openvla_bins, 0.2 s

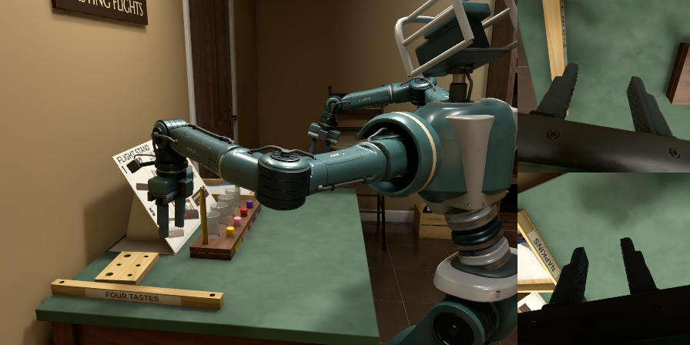R 214 -54 1617, -27 91 30, 93 33 -18, 35. L -192 120 958, -5 96 28, 37 -24 90, 52. Base. Camera 488, -3 -97 -25

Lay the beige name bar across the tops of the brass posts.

128 128 128 128 128 128 81 109 144 116 126 116 120 121 128 128 128
